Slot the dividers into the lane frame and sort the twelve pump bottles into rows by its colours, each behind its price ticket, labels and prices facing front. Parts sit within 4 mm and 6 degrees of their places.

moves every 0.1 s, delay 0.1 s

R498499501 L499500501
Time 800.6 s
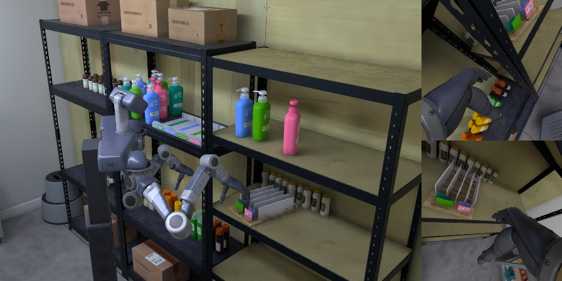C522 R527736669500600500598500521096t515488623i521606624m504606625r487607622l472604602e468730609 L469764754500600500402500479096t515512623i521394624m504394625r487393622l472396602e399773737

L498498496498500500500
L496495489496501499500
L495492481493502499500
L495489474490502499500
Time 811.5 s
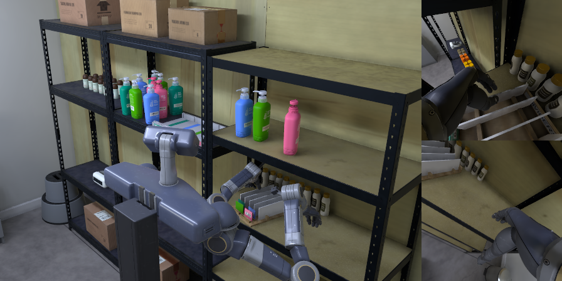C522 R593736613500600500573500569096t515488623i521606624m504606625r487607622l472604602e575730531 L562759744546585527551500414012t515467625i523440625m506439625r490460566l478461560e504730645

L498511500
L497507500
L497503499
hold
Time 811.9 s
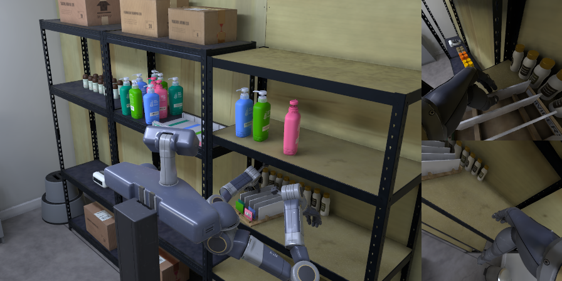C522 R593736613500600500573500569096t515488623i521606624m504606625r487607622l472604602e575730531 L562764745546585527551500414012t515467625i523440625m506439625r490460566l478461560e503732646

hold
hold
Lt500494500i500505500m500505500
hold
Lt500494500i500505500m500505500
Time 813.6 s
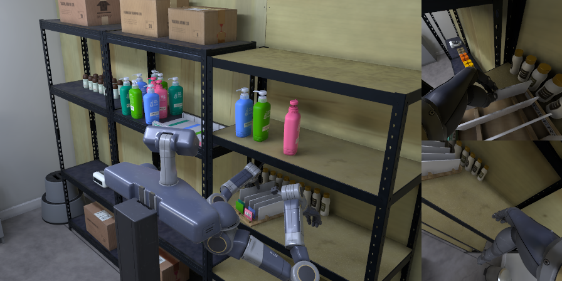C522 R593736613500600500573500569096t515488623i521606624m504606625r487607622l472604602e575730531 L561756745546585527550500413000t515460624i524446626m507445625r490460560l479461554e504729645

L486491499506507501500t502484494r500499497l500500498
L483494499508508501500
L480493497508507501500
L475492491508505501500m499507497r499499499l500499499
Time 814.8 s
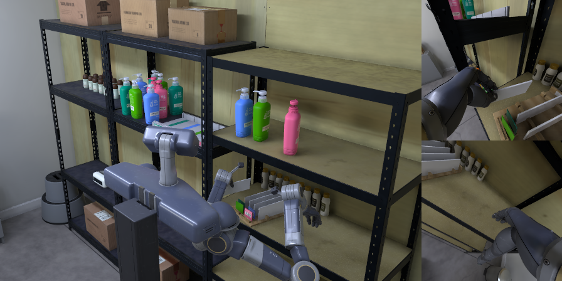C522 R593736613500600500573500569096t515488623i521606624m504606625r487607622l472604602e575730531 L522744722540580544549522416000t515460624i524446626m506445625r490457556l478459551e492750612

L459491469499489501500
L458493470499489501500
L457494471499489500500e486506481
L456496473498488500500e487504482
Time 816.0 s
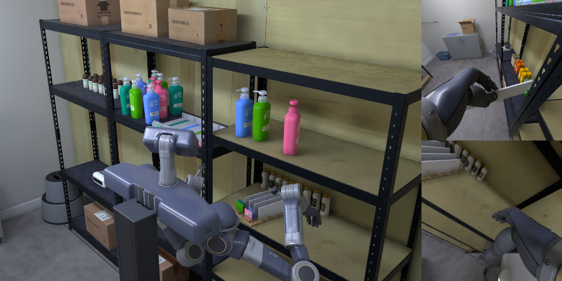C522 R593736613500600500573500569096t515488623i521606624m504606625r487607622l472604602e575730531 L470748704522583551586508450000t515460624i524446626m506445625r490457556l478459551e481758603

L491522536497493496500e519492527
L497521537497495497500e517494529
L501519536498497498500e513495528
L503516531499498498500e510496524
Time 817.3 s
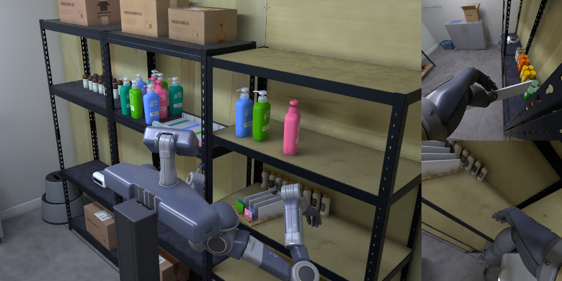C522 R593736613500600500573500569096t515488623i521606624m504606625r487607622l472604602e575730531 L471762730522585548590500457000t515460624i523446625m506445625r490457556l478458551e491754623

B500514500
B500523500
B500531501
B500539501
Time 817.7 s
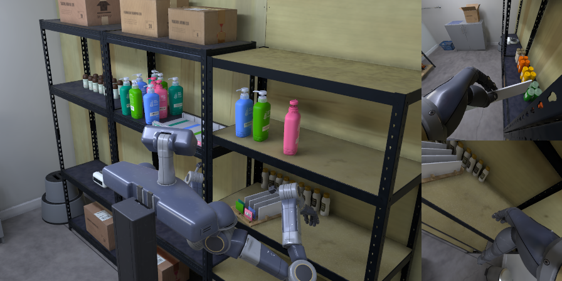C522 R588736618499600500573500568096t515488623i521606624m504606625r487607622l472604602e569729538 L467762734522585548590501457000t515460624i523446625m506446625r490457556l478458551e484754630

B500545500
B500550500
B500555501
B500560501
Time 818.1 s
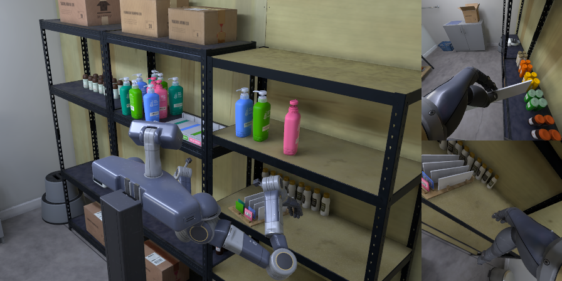C522 R573736634500600500573500569096t515488623i521606624m504606625r487607622l472604602e553730554 L451763750522585548591500458000t515460624i523446625m506446625r490457556l478458551e469754646

B500564501
B500567501
B500568501
B500568500
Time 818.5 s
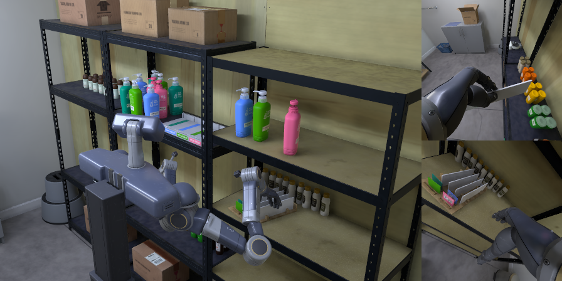C522 R553736656500600500572500569096t515488623i521606624m504606625r487607622l472604602e533730576 L431762772522585548591500458000t515460624i523446625m506446625r490457556l478458551e449754668

B499567500
B499566501
L499499499 B500564501
B500560501
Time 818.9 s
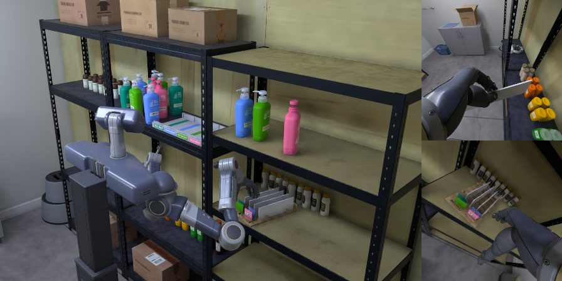C522 R532736677500600500572500569096t515488623i521606624m504606625r487607622l472604602e512730598 L409762793522585548591500458000t515460624i523446625m506446625r490457556l478458551e428754689

B500556501
B500551501
B500544500
B500537500
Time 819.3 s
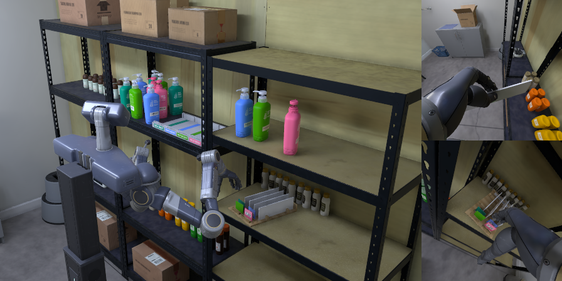C522 R515736696500600499572500569096t515488623i521606624m504606625r487607622l472604602e497730615 L392763812522585548591500458000t515460624i523446625m506446625r490457556l478458551e412754706

B500530500
B500523500
B500515500
B500507500
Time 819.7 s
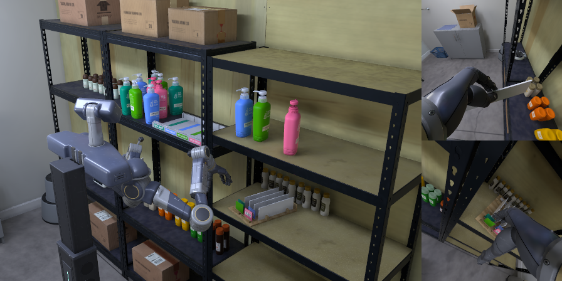C522 R506736705500600499572500569096t515488623i521606624m504606625r487607622l472604602e489730622 L383763820522585548591500458000t515460624i523446625m506446625r490457556l478458551e404754713

hold
hold
hold
hold
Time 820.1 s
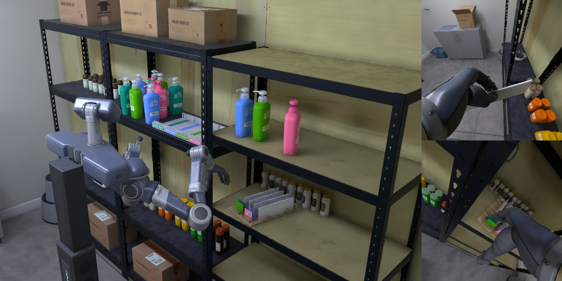C522 R506736705500600500572500569096t515488623i521606624m504606625r487607622l472604602e489730623 L383762820522585548591500458000t515460624i523446625m506446625r490457556l478458551e404754714

hold
L495492499500502499500
L494481496499505498500
L493472492499507497500
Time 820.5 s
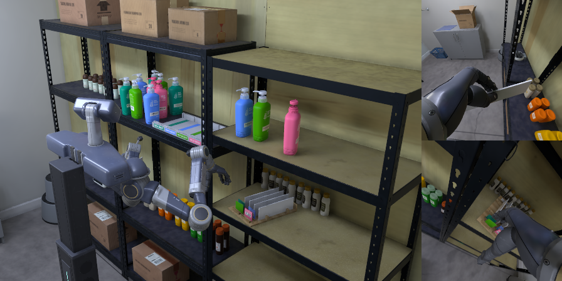C522 R506736705500600500572500569096t515488623i521606624m504606625r487607622l472604602e489730623 L382760820524585548590499456000t515460624i523446625m506446625r490457556l478458551e406752715

L492466491499508496500
L491460490499510496500
L489455489499511495500
L489452489499511495500e521459530
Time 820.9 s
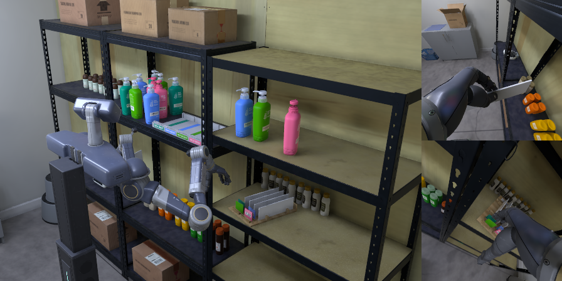C522 R506736705500600500572500569096t515488623i521606624m504606625r487607622l472604602e489730623 L380744816535584542583494444000t515460624i523446625m506446625r490457556l478458551e413742723

L490451489499511496500e519453531
L491451488500511496500e514451531
L493451488500510496500e509451529
L495451489501509497500e505453524
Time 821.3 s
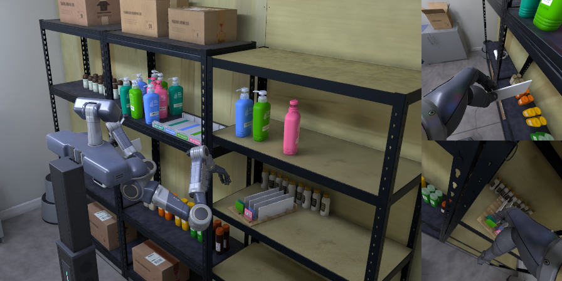C522 R506736705500600500572500569096t515488623i521606624m504606625r487607622l472604602e489730623 L376722810547581535572488432000t515460624i523446625m506446625r490457556l478458551e420720737

L498451489502508498500e504447510
Re500501501 L502451489502505499500e505450495
L508451490503503500500e505457483
L515453493502501502500e502466480
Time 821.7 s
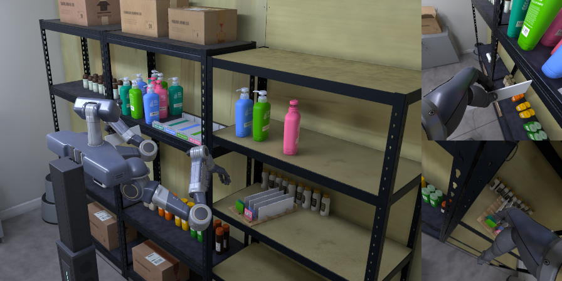C522 R506736705500600500572500569096t515488623i521606624m504606625r487607622l472604602e489730623 L377700806552579532565488425000t515460624i523446625m506446625r490457556l478458551e422698736

L520454498500501502500e500474487
L525456505498502502500t502484494e497477497
L528460511495502502500
L531465515493503503500e493481512
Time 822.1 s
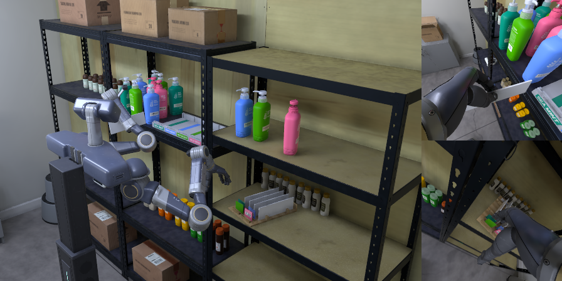C522 R506736705500600500572500569096t515488623i521606624m504606625r487607622l472604602e489730623 L388679806549582530563490423000t515460624i523446625m506445625r490457556l478458551e420686734

L534468517493503503500e491485519
L539475517495502502500e492489517
L543483517497501502500e494493513
L546490516499500502500
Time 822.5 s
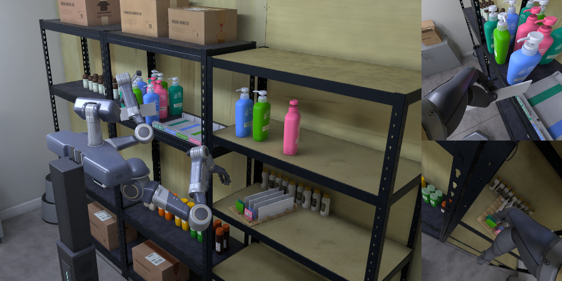C522 R506736705500600500572500569096t515488623i521606624m504606625r487607622l472604602e489730623 L404667813546587521562486423000t515460624i523446625m506445625r490457556l478458551e417681741

L547496515501498502500
L547502514503498502500e502502496
L547506513505497502500e503504495
L547508512506497502500e502508500
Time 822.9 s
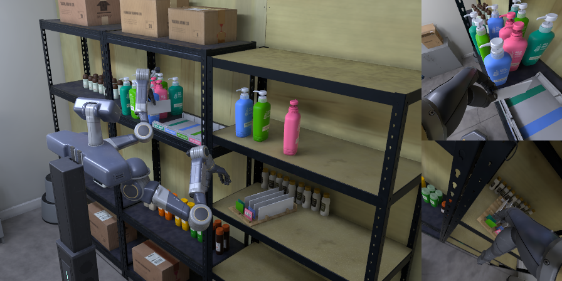C522 R506736705500600500572500569096t515488623i521606624m504606625r487607622l472604602e489730623 L426666819541588523564490424000t515460624i523446625m506445625r490457556l478458551e417682740

L545510512506497502500e501506503
L541511512506496501500e500502505
L538511511505496501500
L531510509504497501500
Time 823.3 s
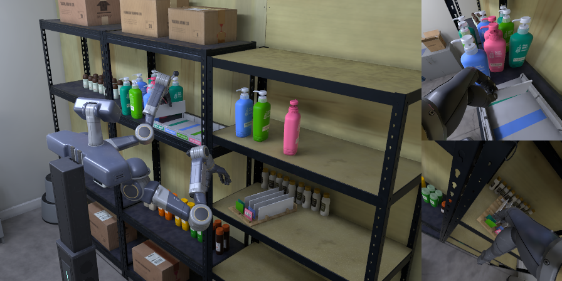C522 R506736705500600500572500569096t515488623i521606624m504606625r487607622l472604602e489730623 L447671825536587533569499428000t515460624i523446625m506445625r490457556l478458551e417683742

L524509506504498501500
L514511503
L505512501
L500507500
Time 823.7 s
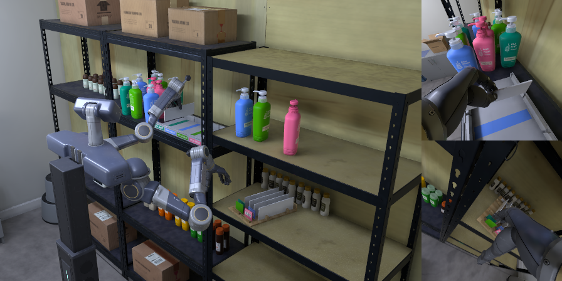C522 R506736705500600500572500569096t515488623i521606624m504606625r487607622l472604602e489730623 L457676827534586538571503430000t515460624i523446625m506445625r490457556l478458551e417684744

hold
hold
hold
hold
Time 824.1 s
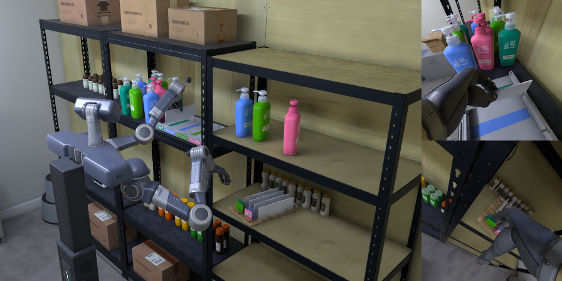C522 R506736705500600500572500569096t515488623i521606624m504606625r487607622l472604602e489730623 L457678827534586538571503429000t515460624i523446625m506445625r490457556l478458551e417685744

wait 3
L498502499
L498504498
L498505499500499500500
L498505500
L497505500
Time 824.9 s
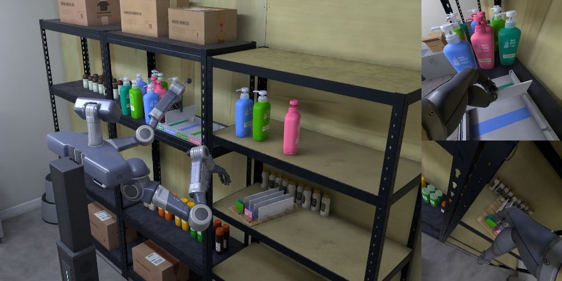C522 R506736705500600500572500569096t515488623i521606624m504606625r487607622l472604602e489730623 L457679827534586538571503430000t515460624i523446625m506445625r490457556l478458551e418687743

L498504500
L499503501i499508497
L500503502
L499504502501500499500
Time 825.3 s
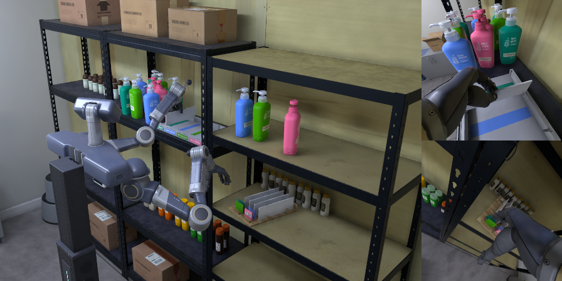C522 R506736705500600500572500569096t515488623i521606624m504606625r487607622l472604602e489730623 L457681827534586538572503430000t515460624i524446625m506445625r490457556l478458551e418688743

L499505501
L498507500501501499500
L497507499
L497505498
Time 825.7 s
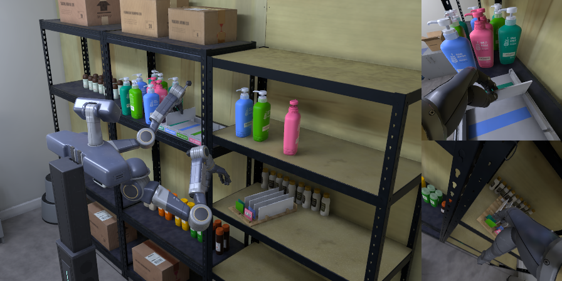C522 R506736705500600500572500569096t515488623i521606624m504606625r487607622l472604602e489730623 L457683828536585539571503430000t516460624i524446625m506446625r490457556l478458551e419691742

hold
hold
L497507500
L497512500
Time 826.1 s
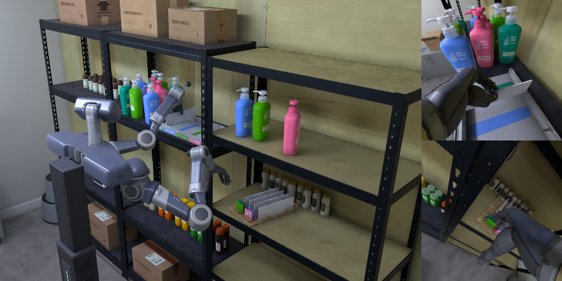C522 R506736705500600500572500569096t515488623i521606624m504606625r487607622l472604602e489730623 L457683827536585540571503430000t516460624i524446625m506446625r490457556l478458551e420692741

L498514499499499499500
L498514499
L497512500
L498510500
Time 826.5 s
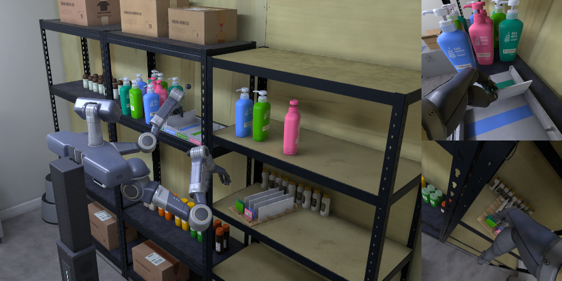C522 R506736705500600500572500569096t515488623i521606624m504606625r487607622l472604602e489730623 L457688827536584539571502430000t516460624i524446625m506446625r490457556l478458551e420696740

L498507499
hold
L498506500499500500500
hold
Lt500488496i498506498m500505498
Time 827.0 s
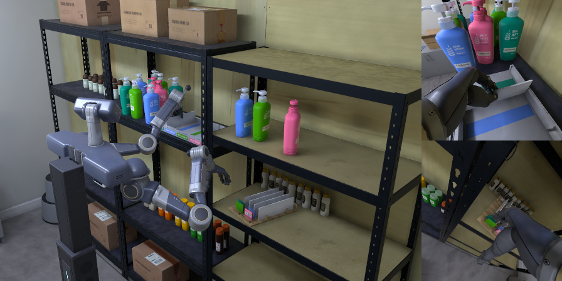C522 R506736705500600500572500569096t515488623i521606624m504606625r487607622l472604602e489730623 L457688827536584540571502430000t516460624i524446626m506446625r490457556l478458551e420697740

Lt500496499i499502499m500502499
Lt500501500i500499500m500499500
Lt500502500i500498500m500498500
Lt499503500i500496500m500496500
Lt499503500i500495500m500495500
L500504500t499505499i500495500r500502504l500500503
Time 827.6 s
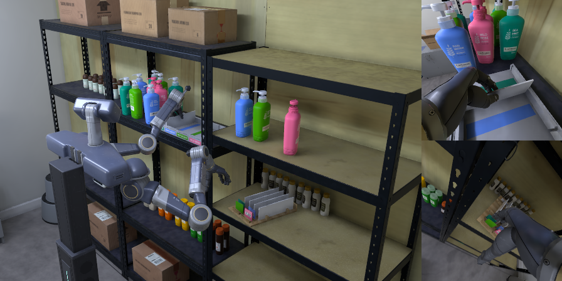C522 R506736705500600500572500569096t515488623i521606624m504606625r487607622l472604602e489730623 L457689827536585539571502430006t517464625i524443625m506443625r490457556l478458551e420697740

Lt499504499r500501504l500502505
Lt499502499m500499500r500502507l500503509
Lt499500500r500501506l500502507
Lr500500505l500503508
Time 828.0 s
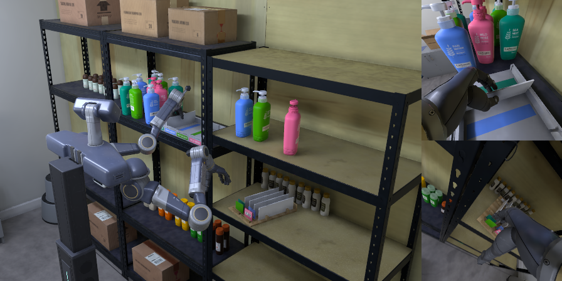C522 R506736705500600500572500569096t515488623i521606624m504606625r487607622l472604602e489730623 L457689827536585539571502430013t515468624i524439625m506440625r490459561l479460556e420696740

Lr500500504l499501507
Lr500500505l499501506
Lr499500505l499499505
Lr499500504l499500504
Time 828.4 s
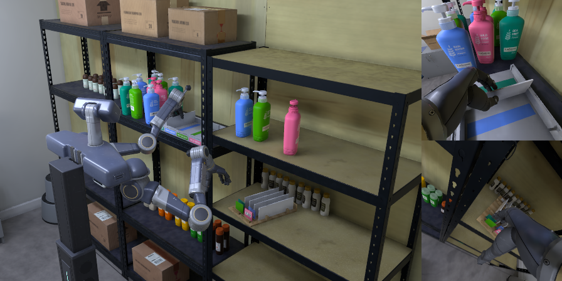C522 R506736705500600500572500569096t515488623i521606624m504606625r487607622l472604602e489730623 L457688827535585539571502430013t515467624i524439625m506439625r490460565l479462562e420696741

L500506502l499499502
R500500501502501502500 L500501502r500500503
R501502502505502503500 L500495503501501498500
R503503502509503505500 L498487503502501497500l500500499e500490500
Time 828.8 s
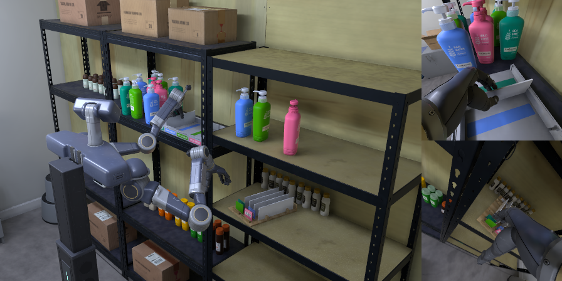C522 R506736705498600502573500568096t515488623i521606624m504606625r487607622l472604602e488732622 L457688827535585538571502430013t515467624i524439625m506439625r490460569l478461564e420695741

R503504500511504507500 L495480501501501497500r500500499l501500497
R503505499512505508500 L486483497499501497500r500500497l501500495
R504506500514506509500 L475490496496502497500r500500498l500500498
R505506501515506509500 L465497496494504495500r500500498l501500498
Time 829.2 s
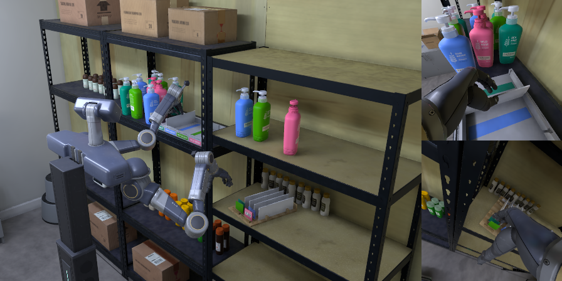C522 R508739706488597520577497563096t515488623i521606624m504606625r487607622l472604602e482742620 L454681827539584537570499429013t515467624i524439625m506439625r490460567l478461561e420691740

R505507502514506509500e482523496 L457501495492505494500
R504507502514506509500e482522497 L452506494491505494500
R504508502515506509500e480523499 L449509492491505494500e500499498
R504508501515506509500 L449514489493505495500e501501498
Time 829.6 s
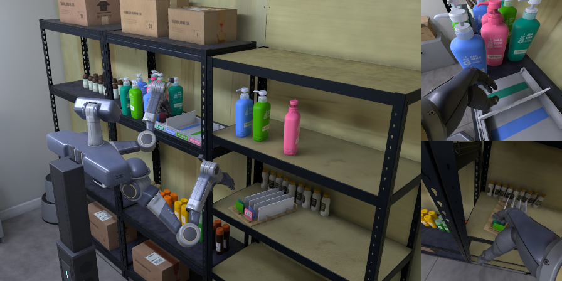C522 R511742708477588543584495555096t515488623i521606624m504606625r487607622l472604602e473752618 L436683825549584523564483425013t515467624i524439625m506439625r490460566l479461560e420692739

R505507501515506509500 L451519487495505497500e502508497
R505508501514506509500 L458528485499504499500
R504508502514506510500 L465535483502503500500
R504508502514505509500 L473540481505501503500
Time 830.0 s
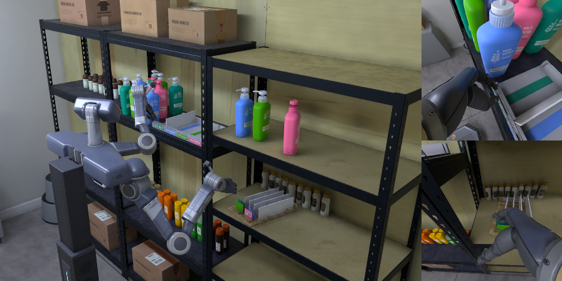C522 R513745709471571563589496546096t515488623i521606624m504606625r487607622l472604602e463762620 L416693818555582516557477421013t515467624i524439625m506439625r490460566l479461560e422701735

R504507501513505508500 L481543479506498504500
R503506501511505507500 L489545478507494505500e498555466
R502505501509504506500 L496547477506492506500e492559459
R501504501507503504500 L501548478505492505500
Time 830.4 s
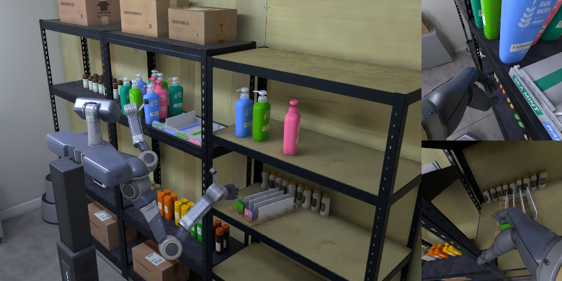C522 R515747711468554578592499538096t515488623i521606624m504606625r487607622l472604602e455768623 L409713810548583527562488423013t515467624i524439625m506439625r490460566l479461560e421724720

R500503501505502503500 L505547479504494504500
L506548480502496503500
L506548481501497502500
L507548481501498501500
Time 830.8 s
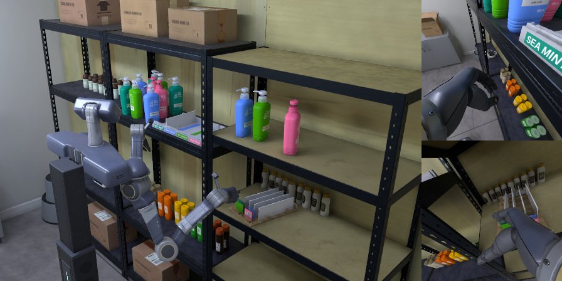C522 R516748711468548582593500536096t515488623i521606624m504606625r487607622l472604602e453769624 L412735800541584535569496428013t515467624i524439625m506439625r490460566l479461560e408748705

L507548481501499501500e458537474
L507547481501499501500e455533478
L507547481501499501500e453530484
L506545482501499501500
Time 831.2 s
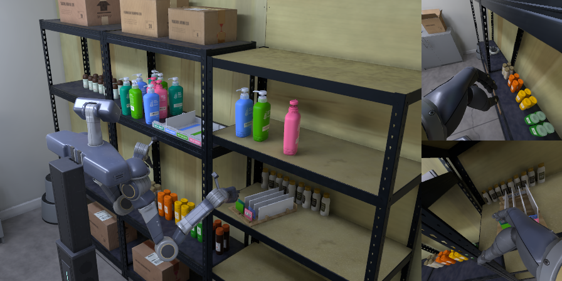C522 R516748711468548582593500536096t515488623i521606624m504606625r487607622l472604602e453769624 L416756792539584538570499429013t515467624i524439625m506439625r490460566l479461560e387764696

L506541484
L506535486500500501500
L505529488
L503523490500500500500
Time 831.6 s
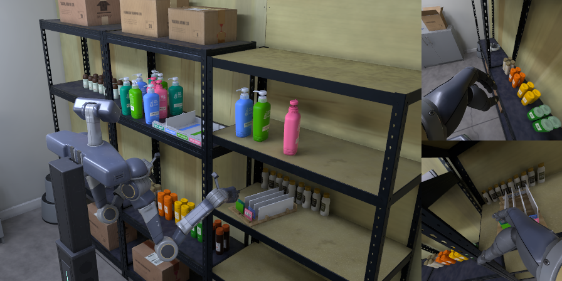C522 R516748711468548582593500536096t515488623i521606624m504606625r487607622l472604602e453769624 L419773785538584540571502429013t515467624i524439625m506439625r490460566l479461560e370772696

L501517493
L500509496
hold
hold
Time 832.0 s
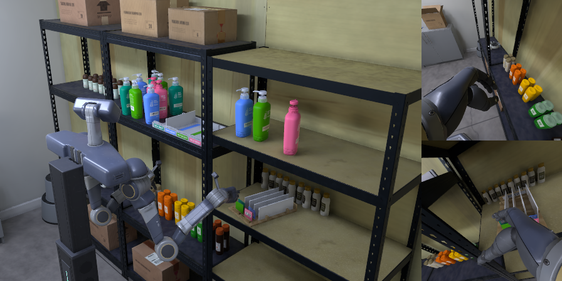C522 R516748711468548582593500536096t515488623i521606624m504606625r487607622l472604602e453769624 L420780783538583540571502430013t515467624i524439625m506439625r490460566l479461560e366773697

hold
hold
hold
R497498500 L500499500
hold
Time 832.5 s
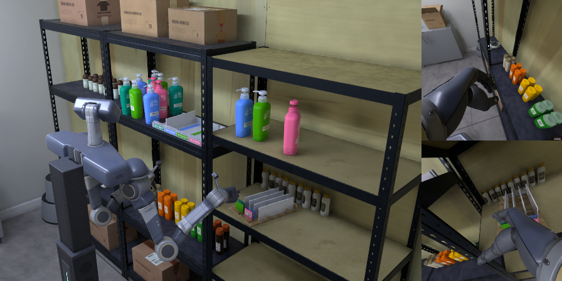C522 R516748711468548582593500536096t515488623i521606624m504606625r487607622l472604602e453769624 L420780783538584540571501429013t515467624i524439625m506439625r490460566l479461560e366773697

hold
hold
B500498500
B501493500
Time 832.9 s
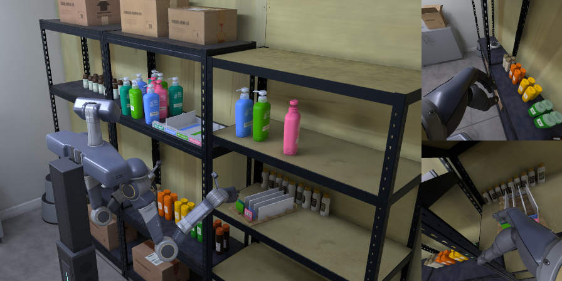C522 R515748711468548582593500536096t515488623i521606624m504606625r487607622l472604602e453769624 L420780782538584540571501429013t515467624i524439625m506439625r490460566l479461560e367773696

B501487500
B502480500
B503472500
B503466500
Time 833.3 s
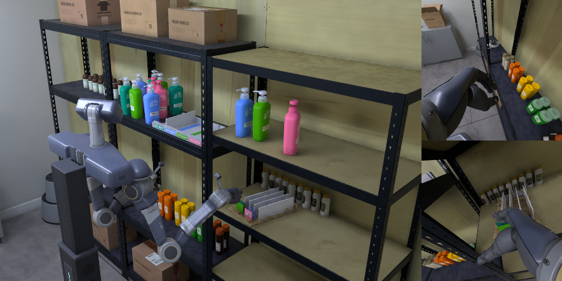C522 R521748706468549582593500536096t515488623i521606624m504606625r487607622l472604602e460769619 L426780777538584539571501429013t515467624i524439625m506439625r490460566l479461560e373773691

B504461500
B504456500
B505451500
B505447500
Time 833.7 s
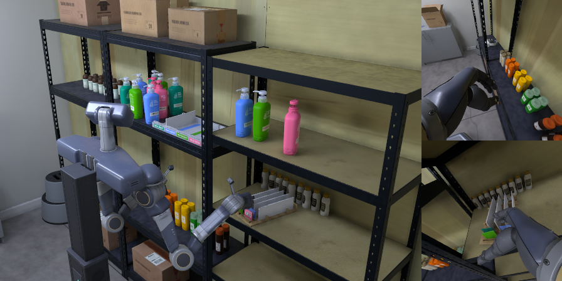C522 R537748693468548582593500536096t515488623i521606624m504606625r487607622l472604602e474769606 L441780764538584540571501429013t515467624i524439625m506439625r490460566l479461560e388773678

B505444500
B506441500
B506439500
B506438500
